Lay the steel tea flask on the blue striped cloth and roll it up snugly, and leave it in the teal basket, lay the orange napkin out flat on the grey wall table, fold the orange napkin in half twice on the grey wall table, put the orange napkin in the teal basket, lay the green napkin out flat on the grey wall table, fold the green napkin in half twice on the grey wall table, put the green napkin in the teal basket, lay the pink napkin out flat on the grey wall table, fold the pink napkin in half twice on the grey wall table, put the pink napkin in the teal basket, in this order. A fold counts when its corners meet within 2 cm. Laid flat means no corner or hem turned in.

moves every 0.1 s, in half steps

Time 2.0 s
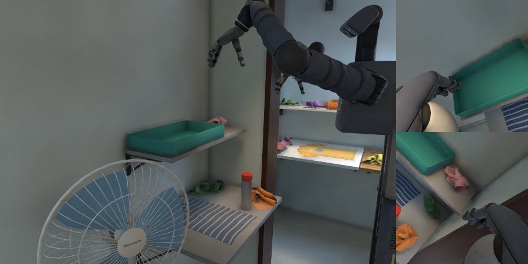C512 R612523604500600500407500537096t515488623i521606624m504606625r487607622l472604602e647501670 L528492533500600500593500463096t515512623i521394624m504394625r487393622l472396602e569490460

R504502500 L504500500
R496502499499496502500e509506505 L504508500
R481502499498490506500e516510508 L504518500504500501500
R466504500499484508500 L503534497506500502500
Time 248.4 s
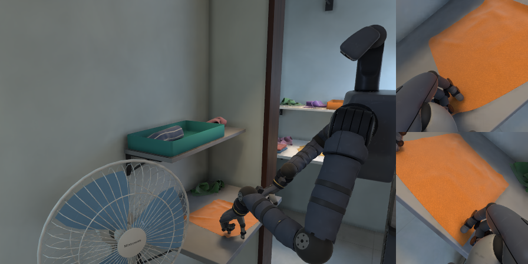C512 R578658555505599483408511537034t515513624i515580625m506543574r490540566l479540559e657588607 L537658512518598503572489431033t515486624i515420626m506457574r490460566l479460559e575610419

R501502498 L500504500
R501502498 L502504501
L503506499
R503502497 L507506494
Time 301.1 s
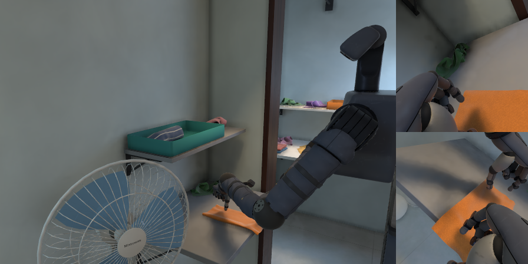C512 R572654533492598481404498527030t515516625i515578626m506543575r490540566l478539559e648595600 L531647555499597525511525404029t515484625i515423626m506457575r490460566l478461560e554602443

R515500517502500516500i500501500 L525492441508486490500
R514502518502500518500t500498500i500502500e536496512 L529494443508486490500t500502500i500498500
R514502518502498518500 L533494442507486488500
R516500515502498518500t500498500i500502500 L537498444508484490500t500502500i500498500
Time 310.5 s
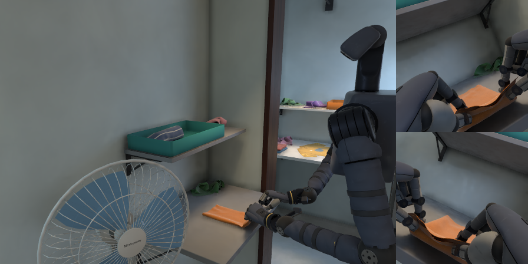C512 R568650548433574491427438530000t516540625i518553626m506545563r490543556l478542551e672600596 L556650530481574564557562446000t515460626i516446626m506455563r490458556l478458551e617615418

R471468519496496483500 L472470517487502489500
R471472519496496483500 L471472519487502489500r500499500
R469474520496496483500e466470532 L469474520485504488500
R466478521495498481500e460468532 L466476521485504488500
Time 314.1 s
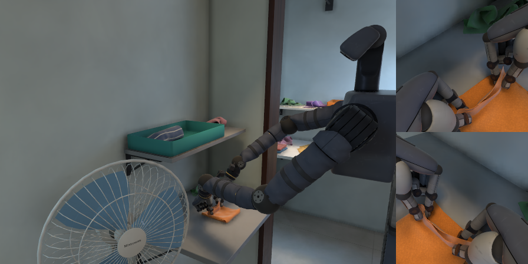C512 R526657575504592460404515525000t515541625i518554626m506545563r490543556l478542551e612564600 L513657557539591513562485423000t514460625i516446626m506455563r490457556l478458551e556600467

R485502505t501509496i500488496m500499502r500499501l500500501 L489502511496502499500t501489496i502512496m500500502r500501501l501501501
R479504505t500505497i499493497m500499506r500498505l500500503 L485502518t501493497i501508497m500501506r500502503l501502504
R480502503t500493499i498506499m500500508r500499506l501497506 L487502516t501506499i499492500m500502508r500503507l500501505
R486500503t500494500i498511501m500500506r500498508l501498504 L491500512t500507500i499492500m500500506r500501505l501502507
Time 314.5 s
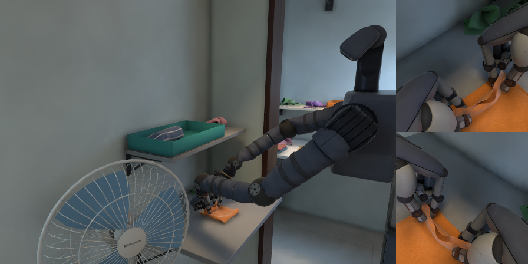C512 R522658576506591460404517524000t515537624i517554626m506544570r490542561l478540555e611568597 L511658560539591512561483423000t515462624i516444626m506457570r490460561l478460555e554596473

R490500503t501494500i498511499m500500505l500499502 L495500509t500508500i499492499m500500506
R491498501t500498500i499505500m500499504l500500502 L495498509t500503500i500497500m500500502r500500502
R495494502t500493499i499506499m500500502r500500502 L496494505t500507500i499494500m500500502r500500502l500500501
R499490502t500498500i500503500m500500501r500500501 L497488501t501503500i500497500r500500502
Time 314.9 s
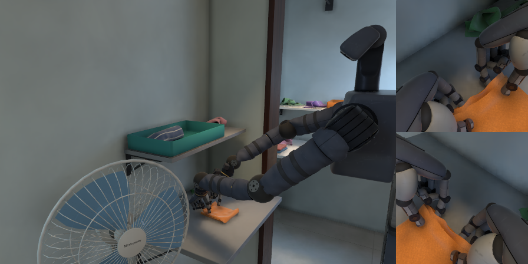C512 R520657577505591460404517524009t515530624i515564625m506544574r490540566l478539558e610569595 L510657561539591512561484423009t515470625i515436626m507456574r490459564l479461559e554595475

R500486504t500491500i500508500l500500502 L497484497t500509500i499492500r500500502
R503482503t500485500i500515500 L500484496t500515500i500485500
R516474502503500503500t500485500i500514500 L507478483503498503500t500515500i500485500
R532468500506502507500 L514468469505496508500
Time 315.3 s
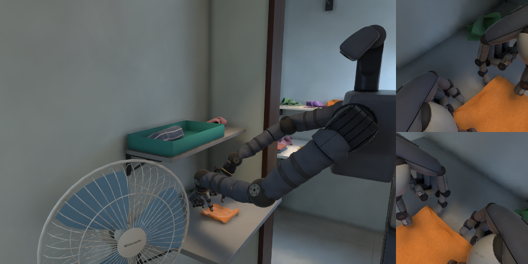C512 R523652578504592461404514525031t515516625i515578625m506544574r490540566l478539559e611564599 L510653559537592513562486423031t515485625i515421626m507456574r490460566l479461559e554596471

R542464497505504508500i500503500l501500500 L520464460505496508500
R545464494505504508500e522434537 L521464463505498508500
R545466494504504506500 L521466463505498508500
R545468496503504508500 L521466463505496508500
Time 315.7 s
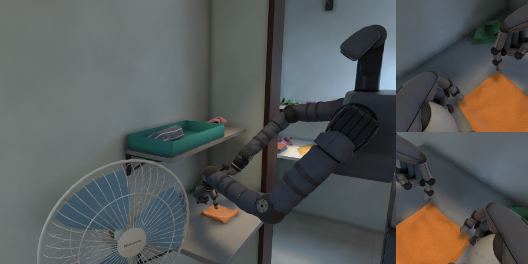C512 R532645577497594465404507528034t515514625i515580625m506544574r490540566l479539559e617551608 L514645550530594518565494424034t515487625i515419626m507456574r490460566l479461559e557603457

R544466498505504508500 L521466463505496508500
R545462496507504509500 L523464462505498508500
R531470497506502507500 L518472470504498506500
R511488498501500503500
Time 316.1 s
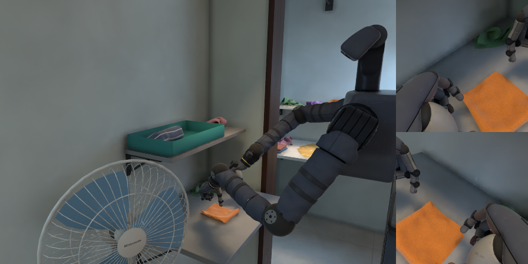C512 R540638577490595470405500531034t515514625i515580625m506544574r490540566l479539559e631554615 L518638544523595522567501426034t515487625i515419626m507456574r490460566l479461559e560606445

hold
hold
hold
hold
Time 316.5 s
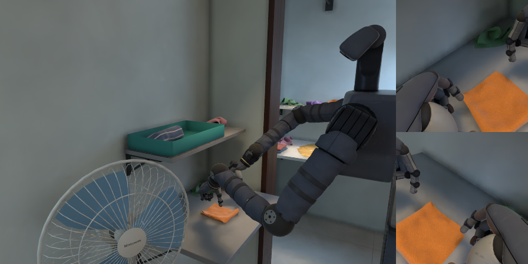C512 R539638577490595469405501531034t515514625i515580625m506544574r490540566l479539559e631554615 L518638544524595522567500426034t515487625i515419626m507456574r490460566l479461559e560606445

R503498499 L503498499
R503498499
L500500500
hold
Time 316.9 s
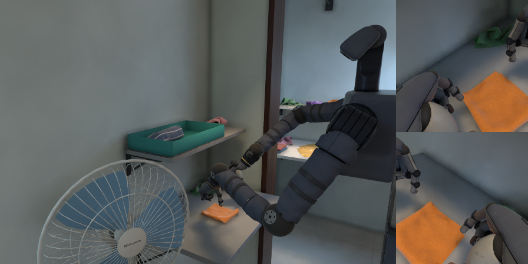C512 R540638576490595469405501531034t515514625i515580625m506544574r490540566l479539559e631553616 L518638544524595522567500426034t515487625i515419626m507456574r490460566l479461559e560606445

hold
R504506489503502497500t500501500i500499500 L502498488499504502500
R509512478506504496500t500504500i500497500e490508494 L506498474500510504500
R511518466509506493500t500506500i500496500m500499499r500500499 L508500462502514505500
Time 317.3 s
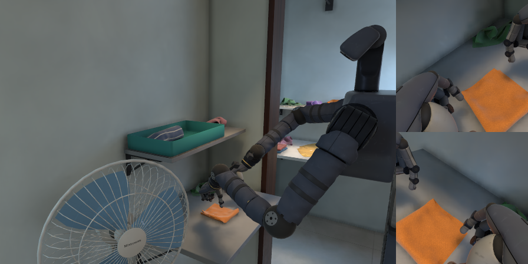C512 R541640573492596472405502533030t515516625i515578625m506544574r490540566l479539559e630554615 L519638540523595521563502423034t515487625i515419626m507456574r490460566l479461559e560606442

R512524458513508490500t500503500m500499500r500500499 L508500452503518508500
R514528452513510488500t500502500i500497500 L510500448503520510500
R515526456513510488500t500507499i500493499m500500498r500500499l500500499 L509500450503520510500
R512520464512508492500t500501500i500499500m500501500r500500501l500499500 L507500460502516505500
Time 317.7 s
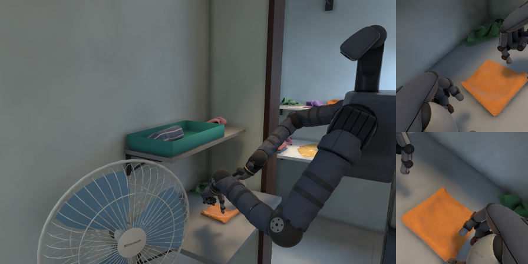C512 R544645564499598482408506540021t515521624i515572625m506543573r490540565l479539559e624559610 L521638529519596520551507414034t515487625i515419626m507456574r490460566l479461559e560605430

R508514475508504495500t500505499i500495499m500500499r500500499l500500499 L507500471501512503500
R505508487t500499500i500501500m500500501r500500501l500500501 L503498486
Rt500503500i500496500r500500499l501500500 L501500496500502500500
R502500501500500500500t500498501i500501501m500500501r500500501l500500501 L500500500
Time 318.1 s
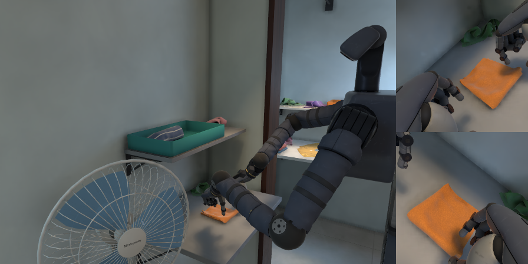C512 R545647562500599484409507541019t515523624i515571625m506543574r490540565l479539559e621561608 L521638526519596520548508412034t515487625i515419626m507456574r490460566l479461559e560604426

Rt500499500
hold
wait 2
R497500501 L498502499
hold
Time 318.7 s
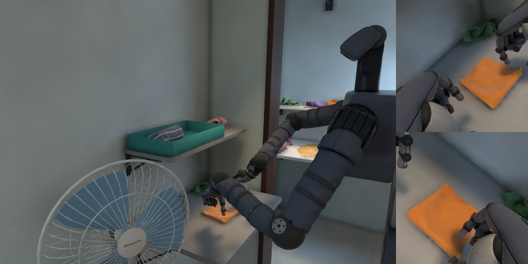C512 R545647562500599485409507541021t515521624i515572626m506543574r490540566l478539560e621561608 L521638526519596519548508412034t515487625i515419626m507456574r490460566l479461559e560604426

hold
hold
R499500508498498499500 L498500510500496500500t500499500i500501500
R495500518496496500500 L495500519501492498500t500498500
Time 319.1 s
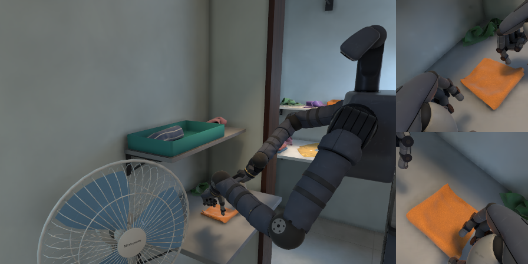C512 R545647563500599484409507540021t515521624i515572626m506543574r490540566l478539560e622561608 L521638528519596520549508413034t515487625i515420626m507456574r490460566l479461559e560604427

R491502529494492500500 L492502531499490497500t500494499i500505499
R488502536492490499500 L489504541500486496500t500497500i500503500
R487502540489488500500e506476511 L488506542500482496500t500496500i500504500
R486502537489488500500t500501500 L489508541500482496500t500499500
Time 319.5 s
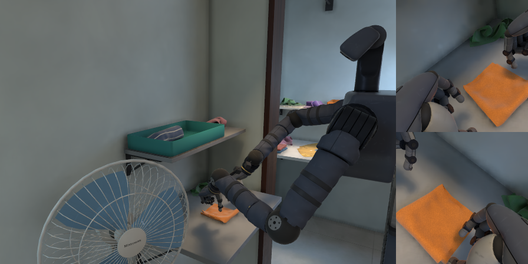C512 R542648571502597477406510532021t515521624i515572626m506543574r490540566l478539560e623558611 L518639536520596522559506420027t515482625i515424625m507456574r490460566l479461559e560606435

R486502537489486500500 L489510539500482496500t500497500i500504500
R486502535487486499500i499498499 L490514537500480496500i500502500
R484502535487488499500i499499499e488480498 L490518537500480496500t500496500i500504500
R481504531489488500500i500499500e491498495 L490518537500480496500t500498500i500502500
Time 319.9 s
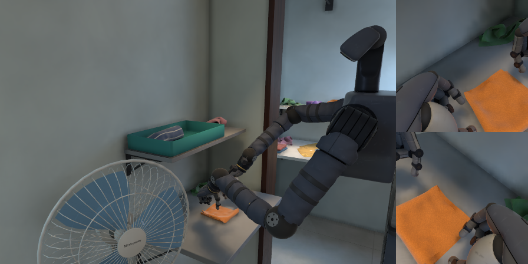C512 R539648578505595469403513521020t515522624i515571625m506543574r490540566l478539560e621553611 L516643545521595524571503429022t515479625i515428625m507456574r490460566l479461559e562608445

R480504529489486502500e500522496 L491520533500480496500t500496499i500504499
R482506525489486502500e512548496 L494522532500480496500t500499500i500501500
R484510524489486500500 L495528528500484496500t500497500i500503500
R485514522487486499500 L494530526501490498500t500501500i500499500e499494523
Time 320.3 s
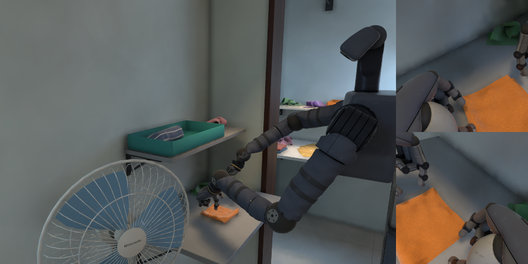C512 R535650583509592461401514510020t515522624i515571626m506543574r490540566l478539560e623562609 L514649552521594527579500439018t515476624i515430625m507456574r490460566l479461559e564609454

R485522516488488498500 L494536521e487488512
R487528512490490498500 L494540515e489492511
R489524506492492499500 L496536509e499498513
R493518506494494500500 L499524508e502500511
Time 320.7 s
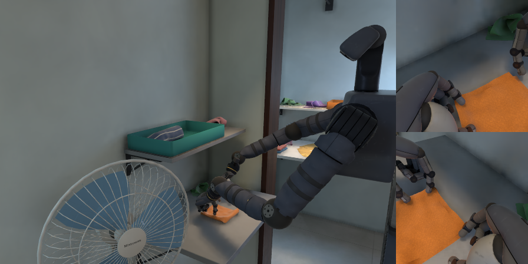C512 R532655586513588454401516502020t515522624i515571626m506543574r490540566l478539560e620572602 L513656555521594527580500440020t515478624i515429625m507456574r490460566l479461559e563607457

R499510504 L500514504
Lt500498500
Lt500494499i500505499m500500499r500500499l500500499
Lt501490498i501509498m500500497r500500497l501500497
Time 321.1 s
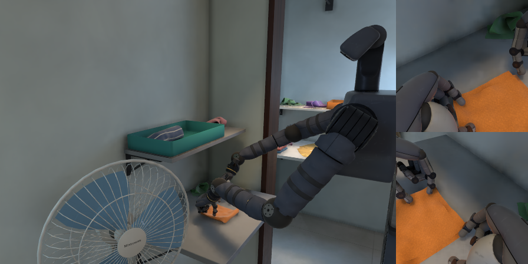C512 R532656586513588454401515501020t515522624i515571626m506543574r490540566l478539560e619574601 L513658555520594527580500440015t515474624i516431624m507456573r490460565l478461559e563607458

Lt500493499
Lt500497500i500502500m500500497r500500497l501499497
Lt499501501m500500497r500500497l501500498
Lt499503501i499497502m500500497l500499498
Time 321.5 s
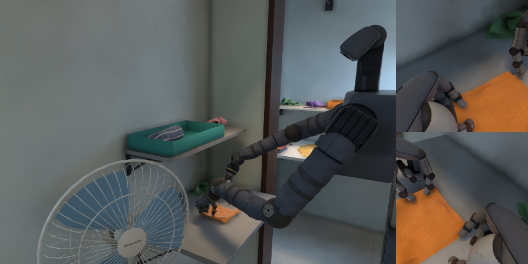C512 R532656586513588454401515501020t515522624i515571626m506543574r490540566l478539560e619574601 L513658555520594527580500440009t515470623i516435624m507456569r490460561l479461555e563607458

L500502500r500499499
L500504500t500501500m500500501r500499501l500499500
L502504501i500501500l500500502
L502504501m500500503r500500502
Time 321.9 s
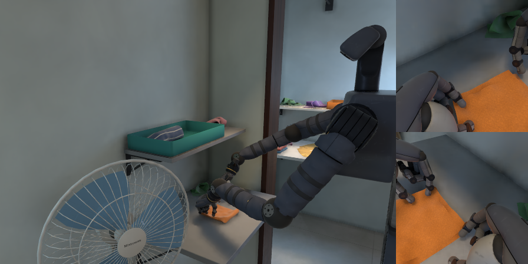C512 R532656586513588454401515501020t515522624i515571626m506543574r490540566l478539560e619574601 L513658555521594527580500440011t515471624i515434625m507456569r490459561l479460556e563607458

L500504500r500501502l500501502
L500502500m500500502r500501502
L500502500i499500500l500500501
L500504500m500500502r500500501
